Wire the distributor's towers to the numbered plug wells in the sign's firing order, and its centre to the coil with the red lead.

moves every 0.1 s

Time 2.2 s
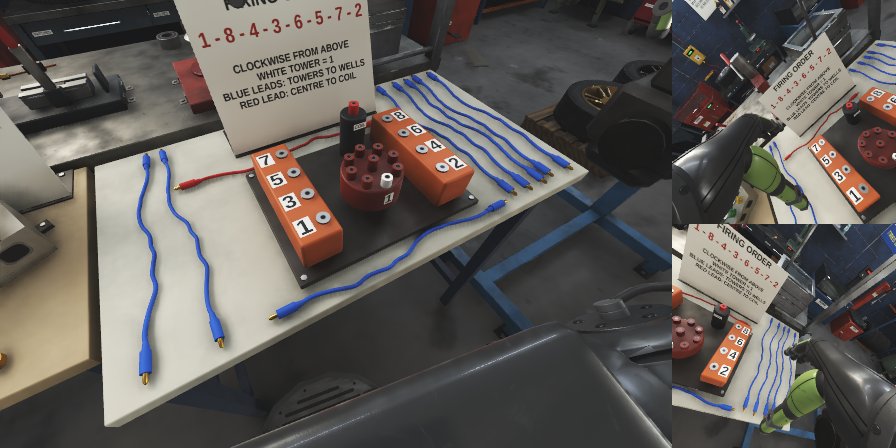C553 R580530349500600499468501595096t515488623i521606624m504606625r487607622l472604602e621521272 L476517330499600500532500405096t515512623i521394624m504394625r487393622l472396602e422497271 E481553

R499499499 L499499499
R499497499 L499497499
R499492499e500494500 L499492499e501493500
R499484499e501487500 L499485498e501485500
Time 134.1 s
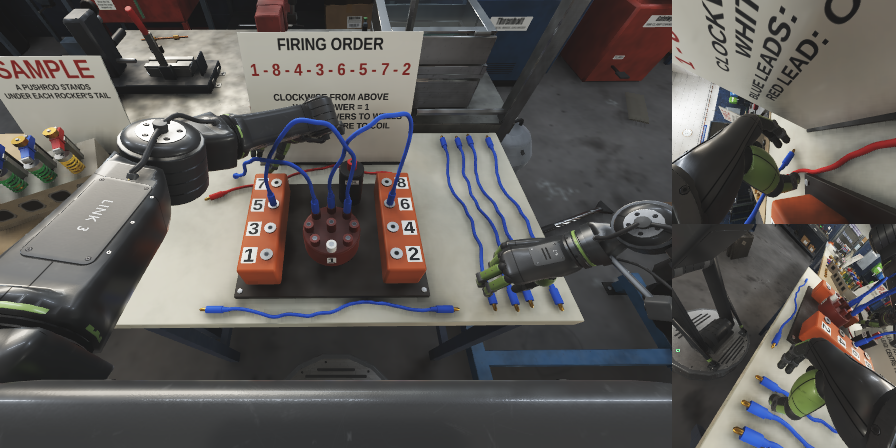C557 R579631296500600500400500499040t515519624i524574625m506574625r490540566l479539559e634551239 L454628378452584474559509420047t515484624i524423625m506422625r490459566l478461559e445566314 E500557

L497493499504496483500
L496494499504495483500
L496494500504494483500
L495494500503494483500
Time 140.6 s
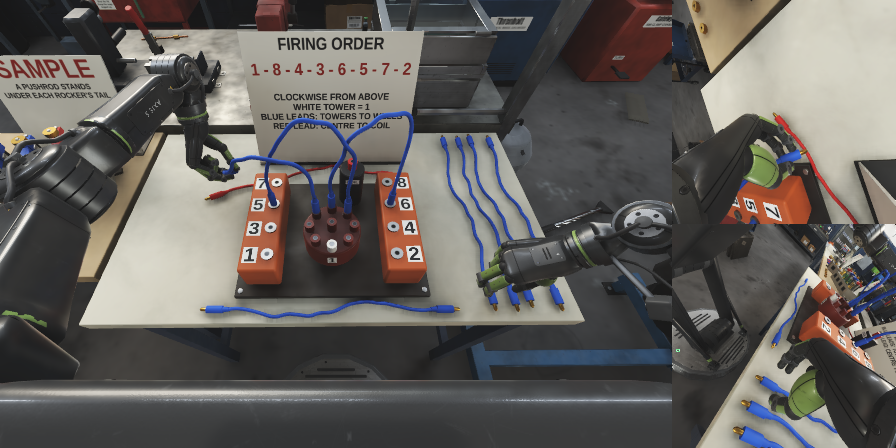C557 R579631296500600500400500499040t515519624i524574625m506574625r490540566l479539559e634551239 L436627367563577496570445546006t513467623i530445623m506445625r490457556l478458551e413570306 E500557

L503489481495486490500t507457475i491516492m498523484
L503489480495486490500
L505489480494486490500t510458475m498525483e478502485
L506489479494487490500e478499486
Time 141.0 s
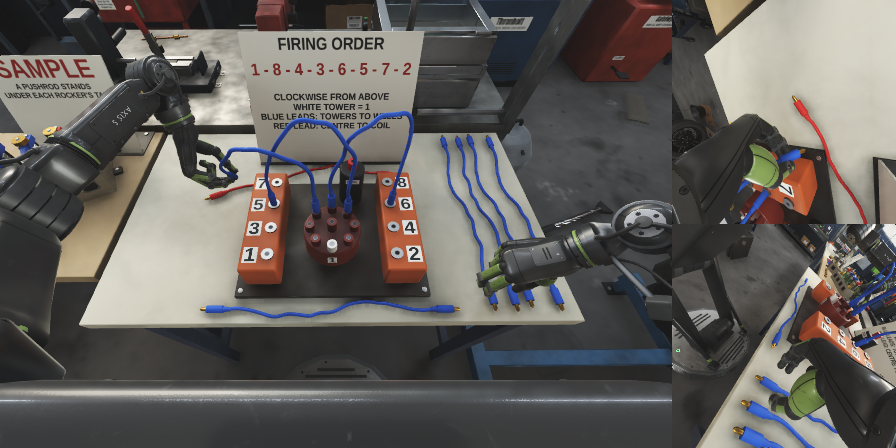C557 R579631296500600500400500499040t515519624i524574625m506574625r490540566l479539559e634551239 L439622359574567505549441564007t516466623i519442624m506447624r490457556l478458551e402572300 E500557

L506489478493487490500t507458476i501520491m498523485e479502483
L507489477493487490500
L508488478493487490500t500460477i502523490m499519487
L508487477492487490500
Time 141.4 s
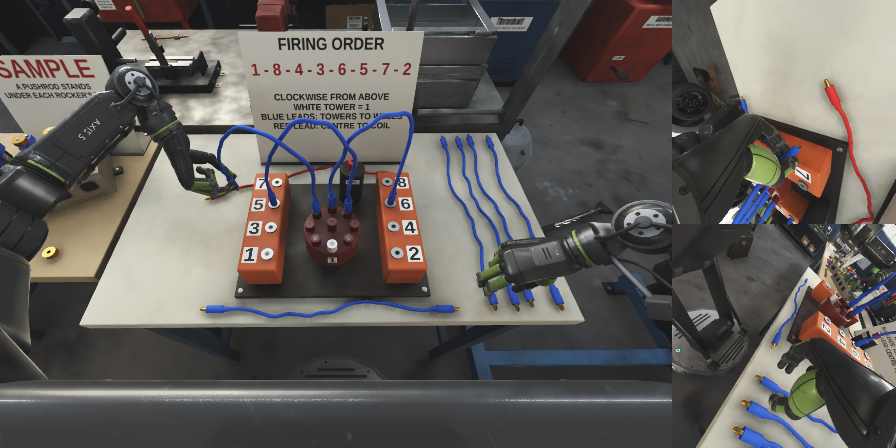C557 R579631296500600500400500499040t515519624i524574625m506574625r490540566l479539559e634551239 L442617350581557515526443578004t523464623i520439625m506450624r490457556l478458551e393574291 E500557

L509487477492487490500t495461477i502525488m499517488
L510487477492487490500
L511486477491488491500t496462477i496524488m498520486
L511485477491488491500
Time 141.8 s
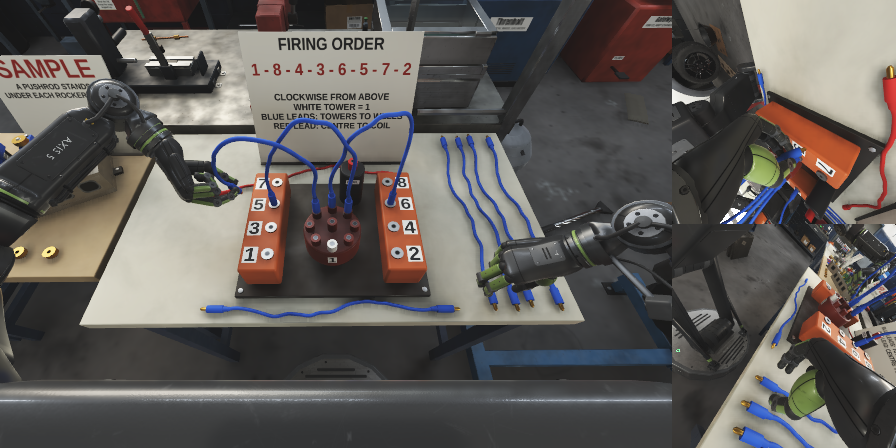C557 R579631296500600500400500499040t515519624i524574625m506574625r490540566l479539559e634551240 L448611341584548524502452588006t518464623i525441624m506446625r490457556l478458551e386576282 E500557

L512485478491488491500t498462478i496523489m498523485
L512486478491488491500i494519491
L512486479491488491500
L513485480490487491500i499520491m498524484e489502479
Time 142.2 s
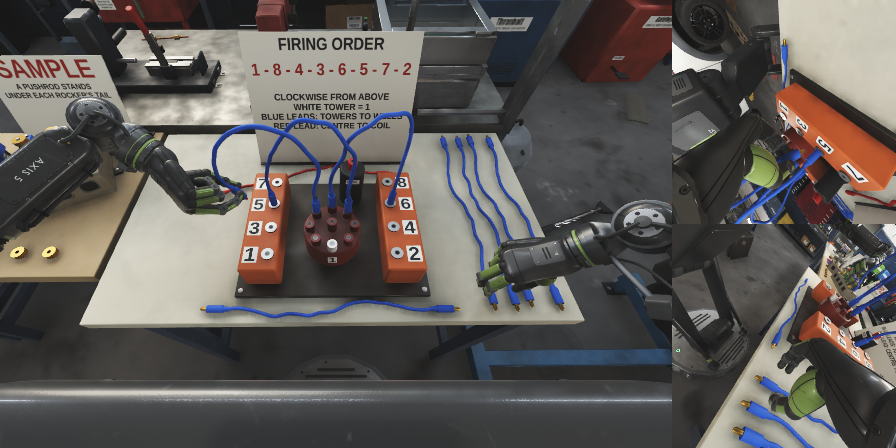C557 R579631296500600500400500499040t515519624i524574625m506574625r490540566l479539559e634551240 L453604333584541535479466592006t515466623i517442624m505447625r490457556l478458551e380576273 E500557

L513486481490488491500i502522490
L513487482491488491500t500464481i503520491m499520487r500499499
L513487484491487492500t498471487i503516493m499516490l500499499
L513488485491488492500t497472487i499513494
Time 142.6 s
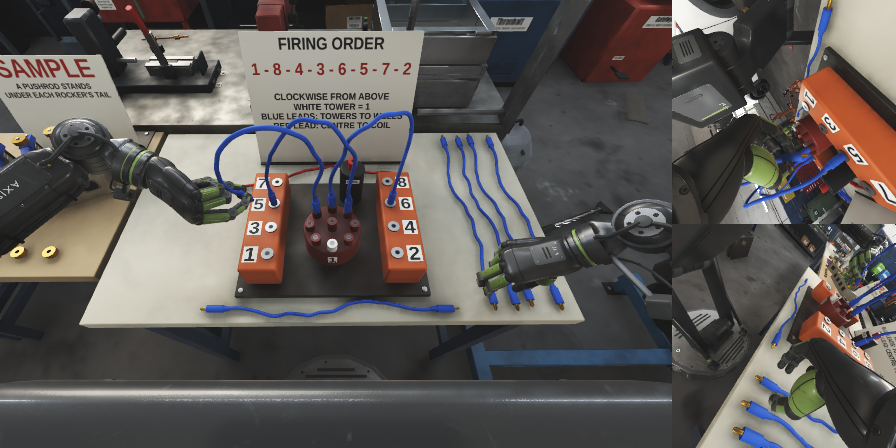C557 R579631296500600500400500499040t515519624i524574625m506574625r490540566l479539559e634551240 L459598326581537546458483589005t512466623i526445623m507446625r490457556l478458551e375575264 E500557

L513491488491489492500t506466485i494512496m498518491
L512495491492489493500i496512496l501500500
L510499495493491494500
L508502498495493495500t506465484i497515494m497520490
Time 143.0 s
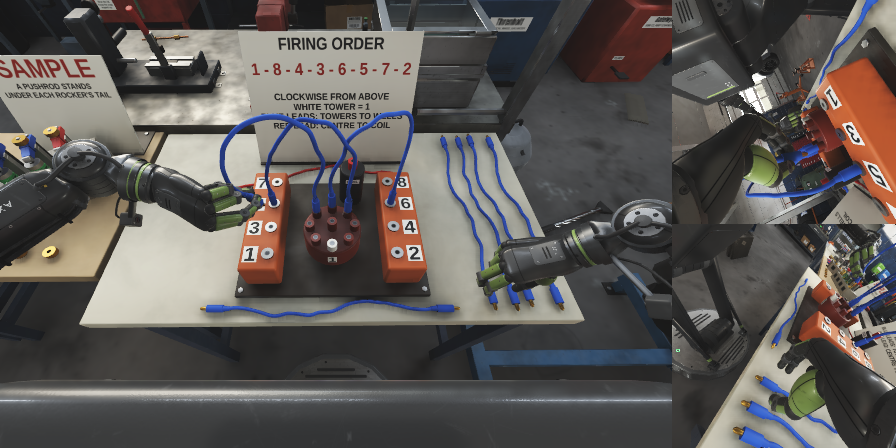C557 R579631296500600500400500499040t515519624i524574625m506574625r490540566l479539559e634551240 L464597324577535553444498583006t515466624i524443625m507446626r490456556l478458550e373574258 E500557

L505503499497496497500
hold
hold
hold
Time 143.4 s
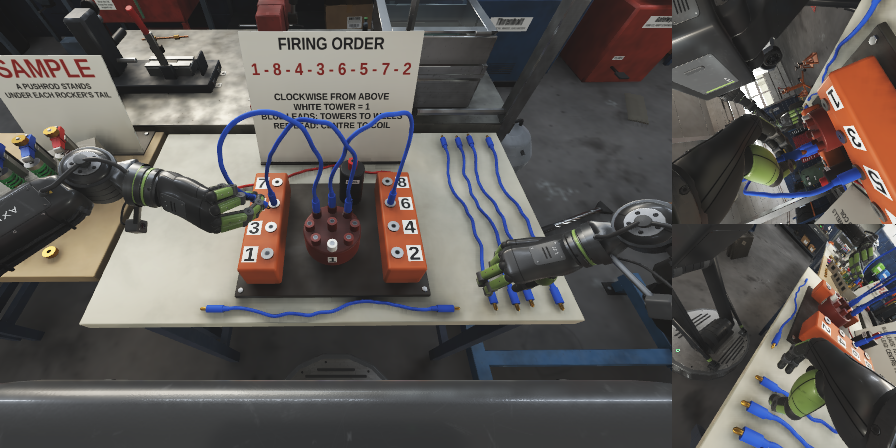C557 R579631296500600500400500499040t515519624i524574625m506574625r490540566l479539559e634551240 L465598324576535555442500581006t517465624i522442625m506447626r490456556l478458550e373575258 E500557

hold
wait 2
L501499499
L501499500
hold
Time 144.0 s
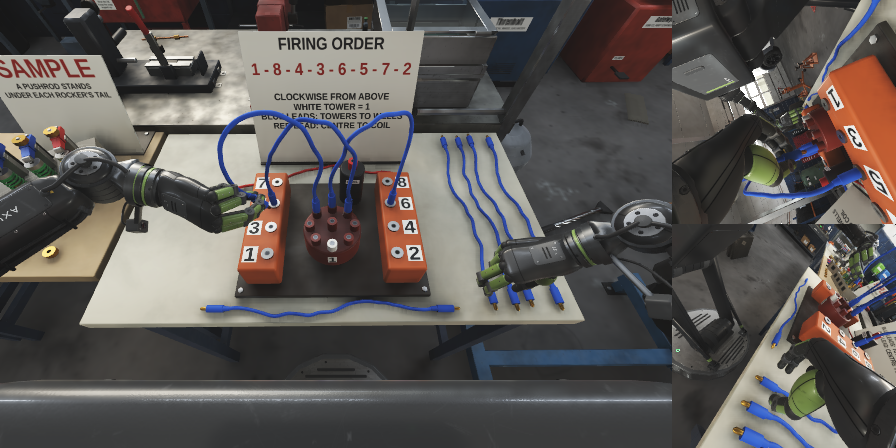C557 R579631296500600500400500499040t515519624i524574625m506574625r490540566l479539559e634551240 L465598324576535554442500581006t517465624i522442625m506447626r490456556l478458550e373575258 E500557

L500499499
hold
hold
L500499499498500504500
L501498500495500509500
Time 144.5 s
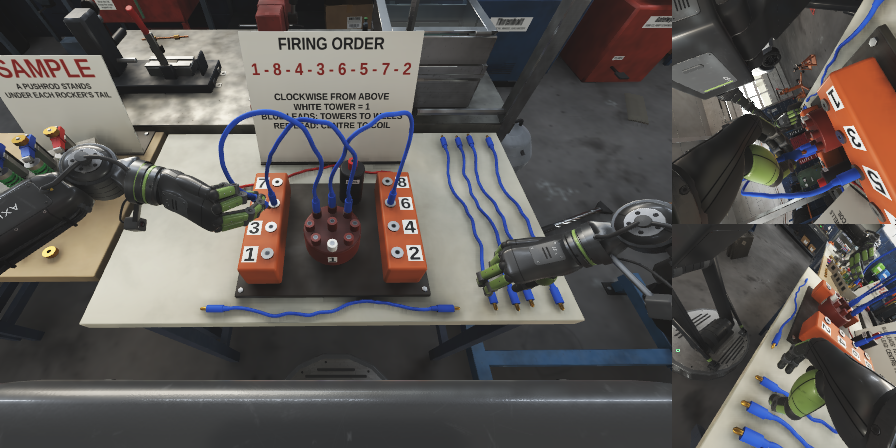C557 R579631296500600500400500499040t515519624i524574625m506574625r490540566l479539559e635551240 L465598324575539554442499581006t517465624i522442625m506448626r490456556l478458550e373575259 E500557

L503498501492500512500
L503498502492500513500
L502499502492500513500t502465483i498518492
L501499502492499514500
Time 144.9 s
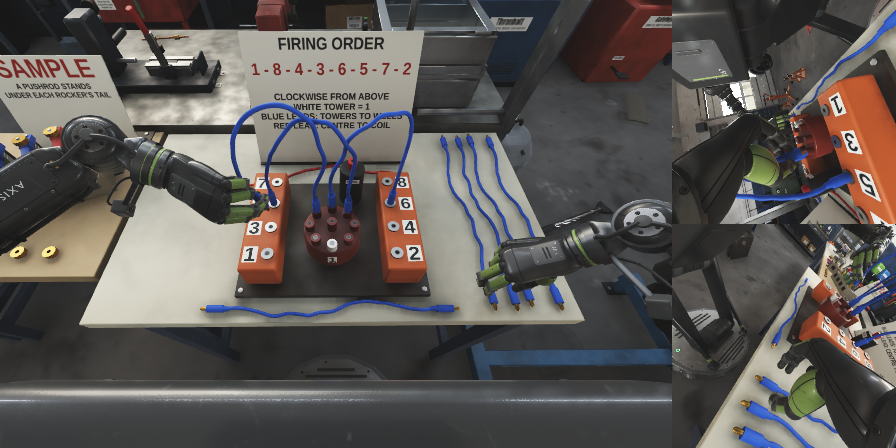C557 R579631296500600500400500499040t515519624i524574625m506574625r490540566l479539559e634551240 L466599325565559548442498581006t517465624i523442625m506448626r490456556l478458550e375573265 E500557

L501498502492499514500
L502498501492500513500
L502499500494500509500t502464482m498519489
Lt502463481i496518492m498519488
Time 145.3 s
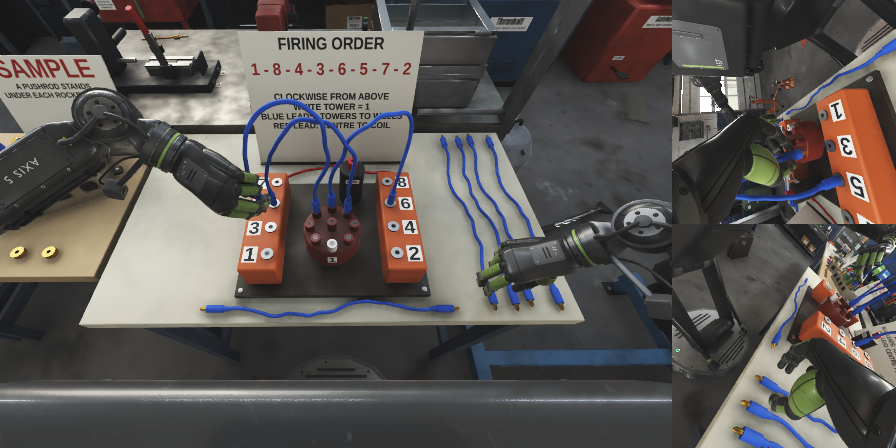C557 R579631296500600500400500499040t515519624i524574625m506574625r490540566l479539559e634551240 L466599325554573541442497581006t517466624i524442625m506448626r490456556l478458550e378571273 E500557

Lt503462481i496519492m498520488
Lt503461480m497521487
hold
Lt503460479i494520491
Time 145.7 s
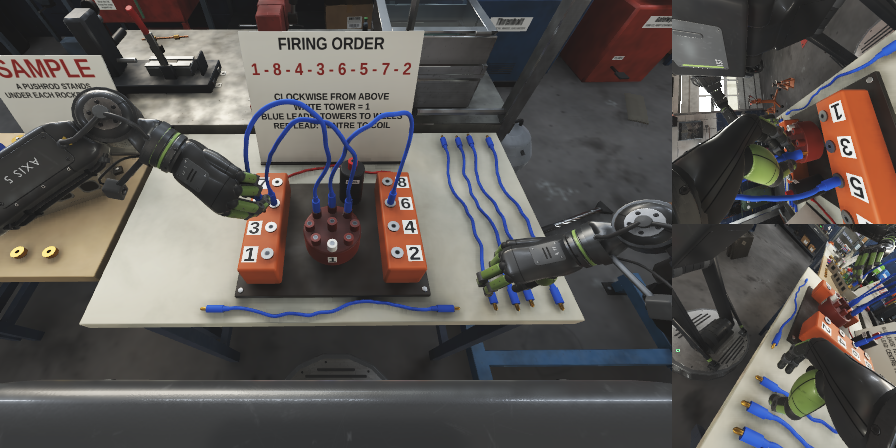C557 R579631296500600500400500499040t515519624i524574625m506574625r490540566l479539559e634551240 L466599325554573541442497581005t517466624i526443625m507448626r490456556l478458550e378571274 E500557

Lt503459478m497522487
hold
Lt504457476i494521490m497523485
L500507499t504456476i494522490m497523485
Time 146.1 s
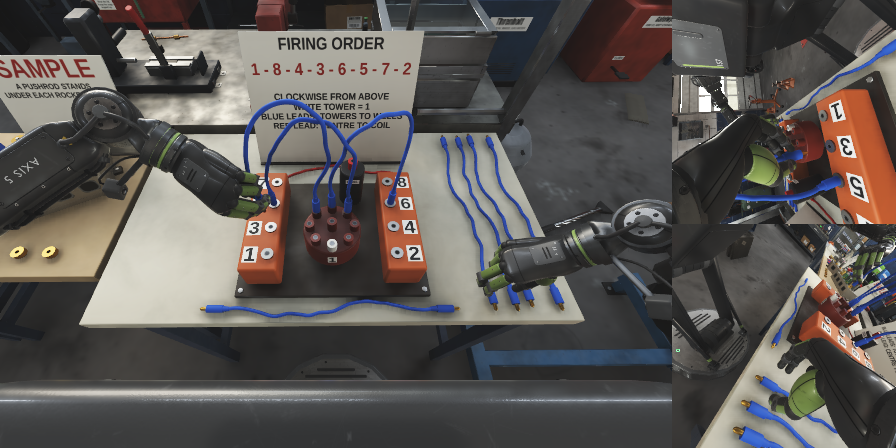C557 R579631296500600500400500499040t515519624i524574625m506574625r490540566l479539559e634551240 L466599325554573542442497581005t517465624i526443625m506448626r490456556l478458550e378571274 E500557

L501518499499500499500t504455475m497524485
L501524499498500499500t504455474i493522489m497524484
L501522499t505454473i493523489m497525484
L500516499t505453472i493524488m497526483
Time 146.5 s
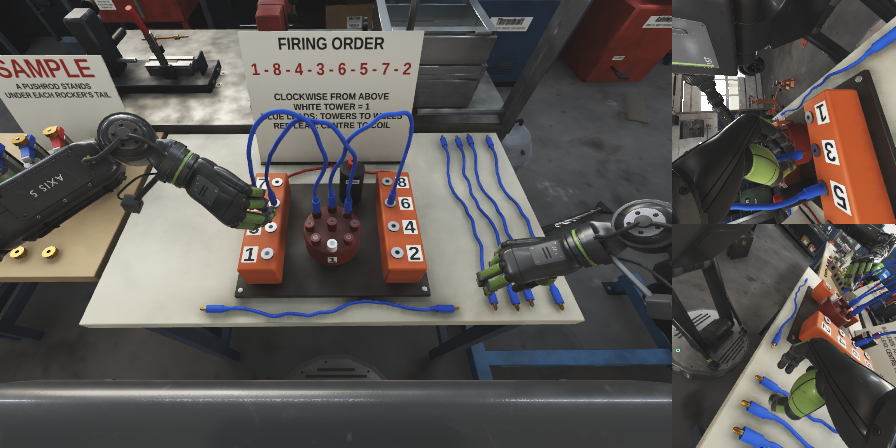C557 R579631296500600500400500499040t515519624i524574625m506574625r490540566l479539559e634551240 L467609325555573540442499581005t518465624i525443626m506448626r490456556l478458550e379575273 E500557

L500511499t505453471i493525488
L500507499t505452471
L499506499
L499506500
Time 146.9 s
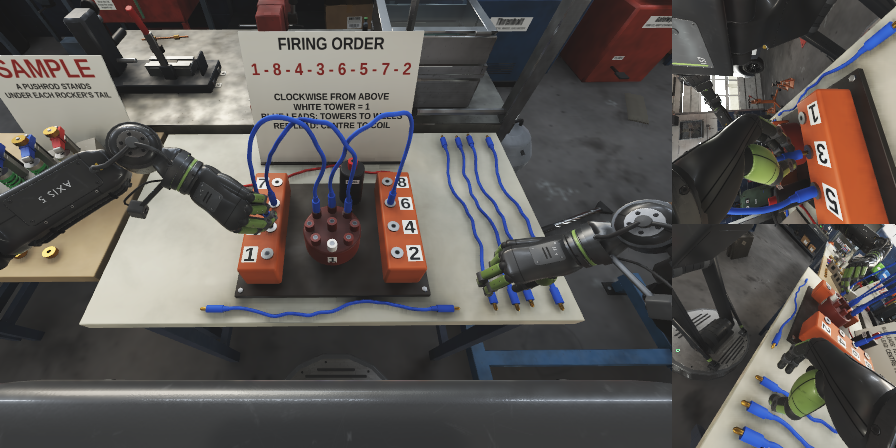C557 R579631296500600500400500499040t515519624i524574625m506574625r490540566l479539559e634551240 L467612325555573540442499582004t518465624i525443626m506449626r490456555l478458550e379576273 E500557

L498509500499500500500
L498510501
L499510501
hold
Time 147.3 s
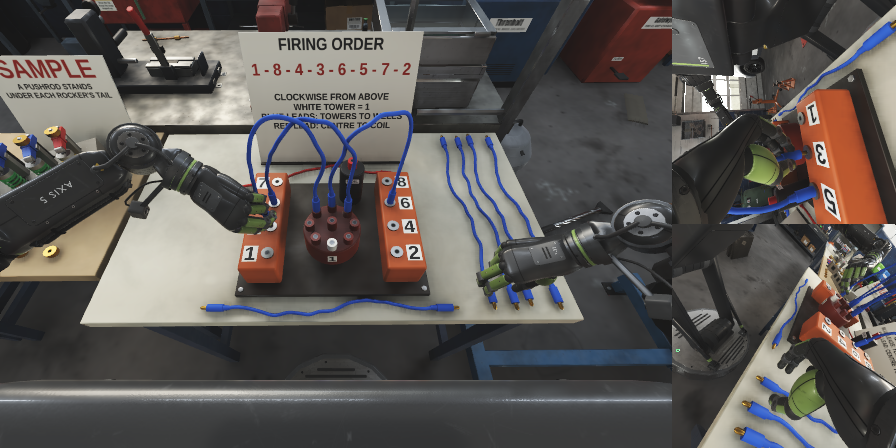C557 R579631297500600500400500499040t515519624i524574625m506574625r490540566l479539559e634551241 L466612326556572540442499582004t517465624i525443626m506449626r490456555l478458550e379577273 E500557

hold
hold
L499509501
L499508501
L499506501
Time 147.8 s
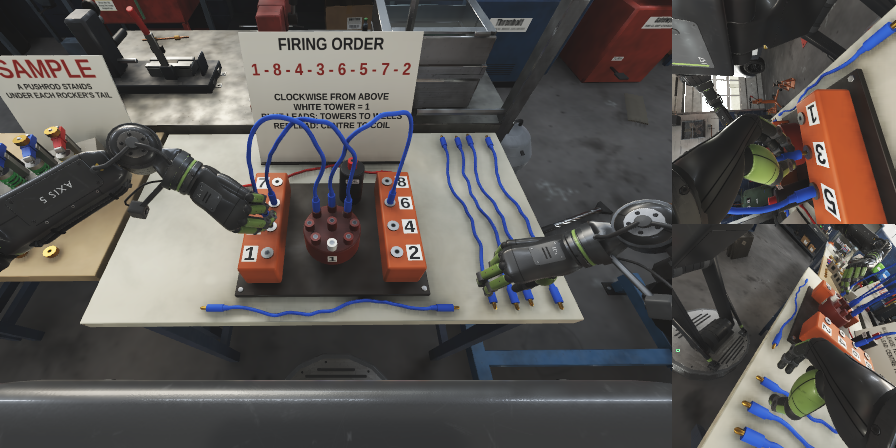C557 R579631297500600500400500499040t515519624i524574625m506574625r490540566l479539559e634551241 L466612326556573540442500582004t517465624i525443626m506449626r490456555l478458550e379577273 E500557

L500503501
L500496501
L499488501
L500480500
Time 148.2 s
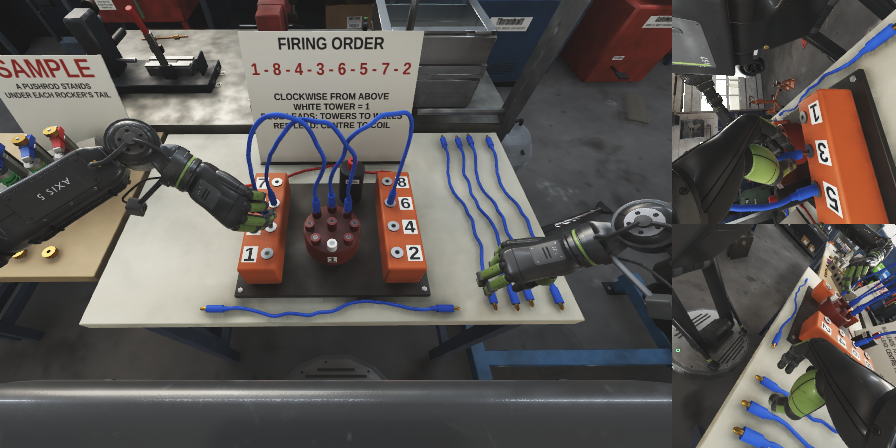C557 R579631296500600500400500499040t515519624i524574625m506574625r490540566l479539559e634551240 L466610326555573540442500582004t518465624i526442626m506449627r490456555l478458550e379576273 E500557

L500476498t505452470i493526487m497526482
L499477498
L499481498
L500487499
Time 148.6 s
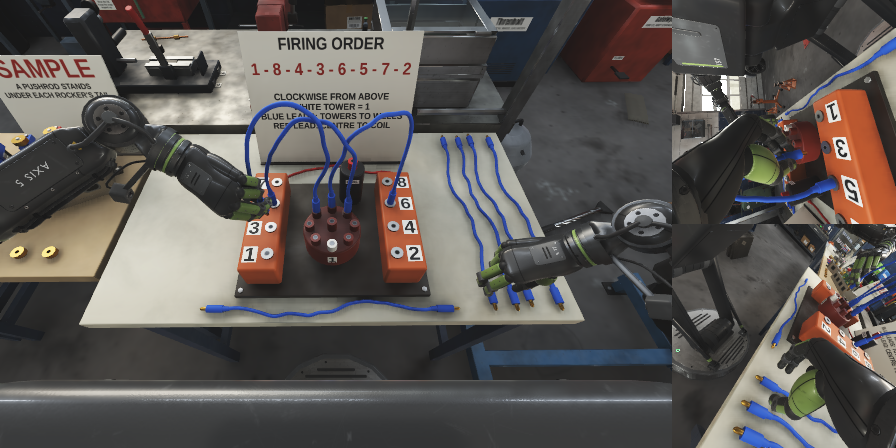C557 R579631296500600500400500499040t515519624i524574625m506574625r490540566l479539559e634551240 L466601326555573540442499581004t518465624i524442626m506449626r490456555l478458550e379573274 E500557

L500492500
hold
hold
hold
hold
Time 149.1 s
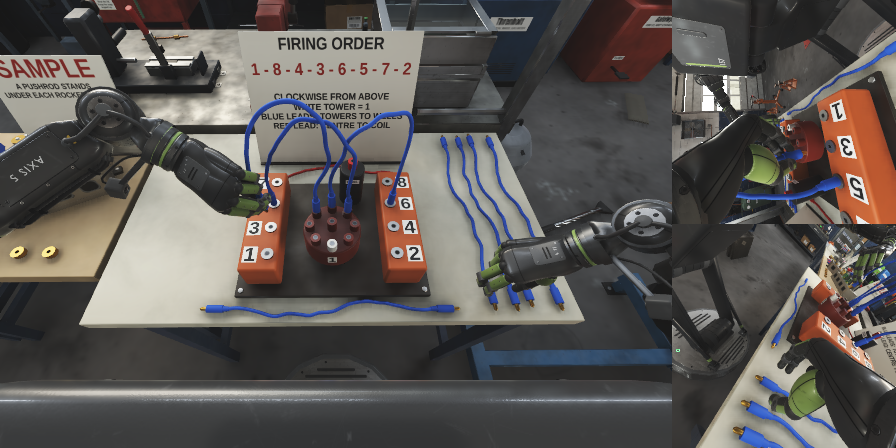C557 R579631296500600500400500499040t515519624i524574625m506574625r490540566l479539559e634551240 L466599326555573540442500581004t518465624i524442626m506449626r490456555l478458550e379572274 E500557

hold
L499509498499500501500
L499519498498500502500
L500521498499500502500
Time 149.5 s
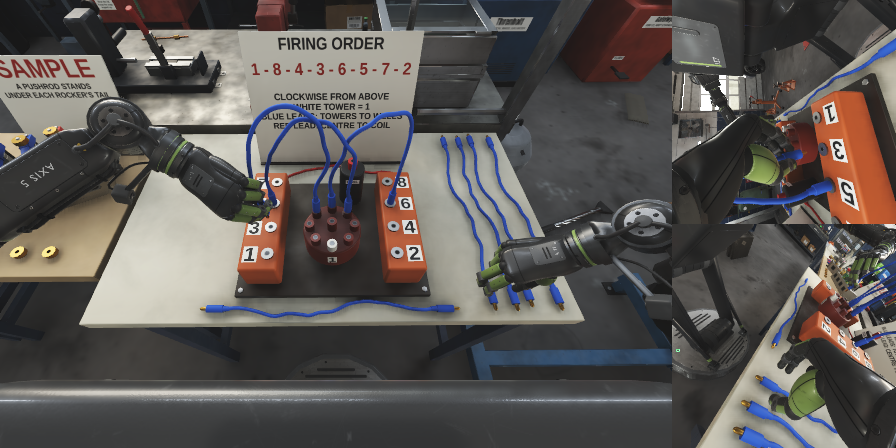C557 R579631296500600500400500499040t515519624i524574625m506574625r490540566l479539559e634551240 L466605325554575538442500581004t518465624i524442626m506449626r490456555l478458550e379573274 E500557

L500517498499500502500
L500509498
L499503499
L499500499
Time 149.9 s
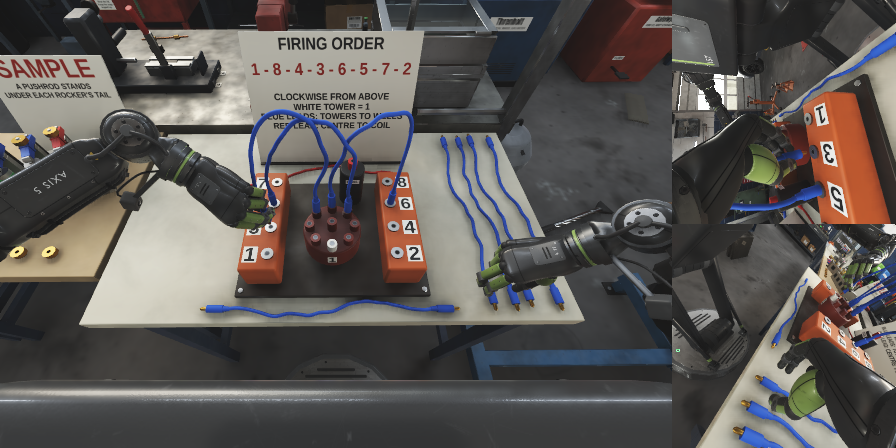C557 R579631296500600500400500499040t515519624i524574625m506574625r490540566l479539559e634551240 L466609325553576538442500582004t518465624i524442626m506449626r490456555l478458550e380575274 E500557

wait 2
L499500500500500501500
L499502500
L500504499
L500506499
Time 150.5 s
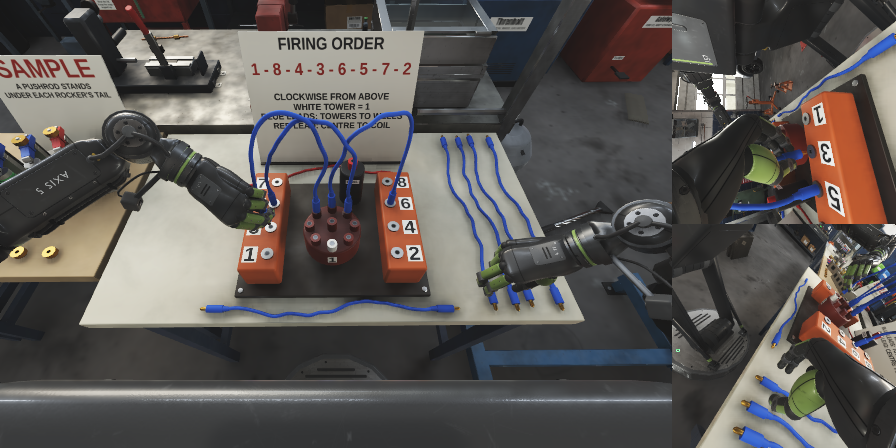C557 R579631296500600500400500499040t515519624i524574625m506574625r490540566l479539559e634551240 L466610325552576538442499582004t518465624i524442626m506449626r490456555l478458550e380575274 E500557

L500507499
L499507499
L499507500
L499507500
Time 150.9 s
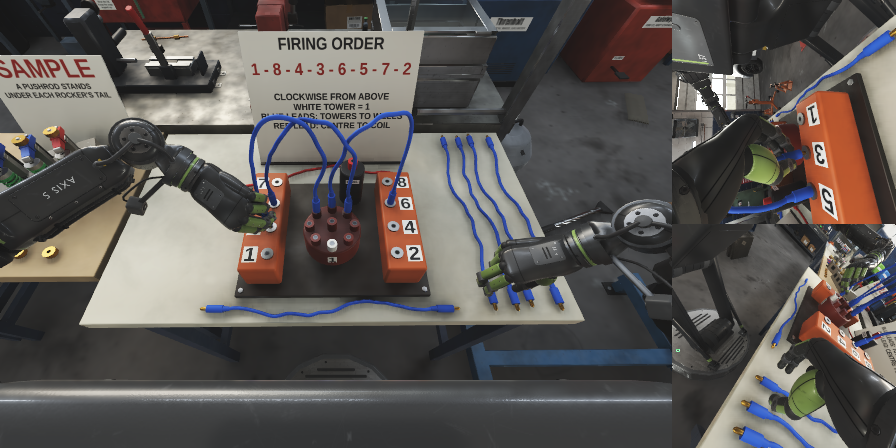C557 R579631296500600500400500499040t515519624i524574625m506574625r490540566l479539559e634551240 L466613326553576538442500582004t518465624i524442626m506449626r490456555l478458550e380576274 E500557

L499507500
hold
L499503500500500501500
hold
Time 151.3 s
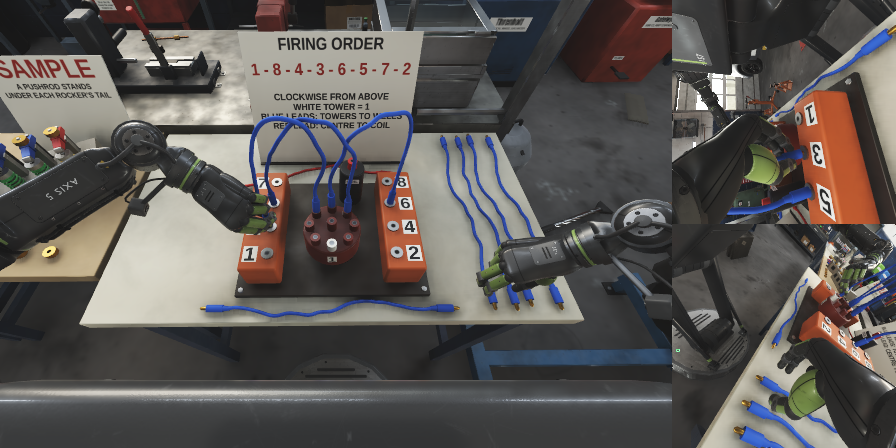C557 R579631296500600500400500499040t515519624i524574625m506574625r490540566l479539559e634551240 L466614326553576538442499582004t518465624i524442626m506450626r490456555l478458550e380577274 E500557

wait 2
L499502500
L499500500
L499497500
L499490500
